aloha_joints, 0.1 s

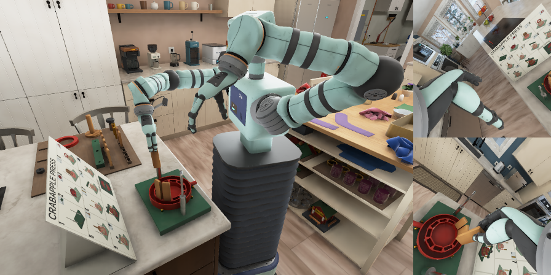R joints 95 16 -64 67 124 -77 1, 450 163 232, -3 -2 -100, 0 100 -2, 5, tips 13 31 105, 18 49 105, 4 48 105. L joints 53 135 -18 122 140 -92 79, 311 392 422, 0 0 -100, -91 -42 0, 81, tips 13 10 103, 18 -89 104, 3 -90 105. Torso joints 332. Base. Camera 433 847 644, -22 -84 -49, -97 24 1
[0.923, 2.350, -0.321, 2.131, 2.443, -1.613, 1.380, 1.00, 0.013, 0.010, 0.103, 0.018, -0.089, 0.104, 0.003, -0.090, 0.105, 1.658, 0.272, -1.121, 1.178, 2.160, -1.339, 0.014, 0.06, 0.013, 0.031, 0.105, 0.018, 0.049, 0.105, 0.004, 0.048, 0.105, 0.332, 0.000, 0.000, 0.000]

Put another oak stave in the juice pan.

[0.923, 2.350, -0.321, 2.131, 2.443, -1.613, 1.380, 1.00, 0.013, 0.010, 0.103, 0.018, -0.089, 0.104, 0.003, -0.090, 0.105, 1.696, 0.145, -1.088, 1.080, 2.210, -1.386, -0.061, 0.00, 0.013, 0.050, 0.098, 0.018, 0.040, 0.102, 0.004, 0.041, 0.102, 0.332, 0.000, 0.000, 0.000]
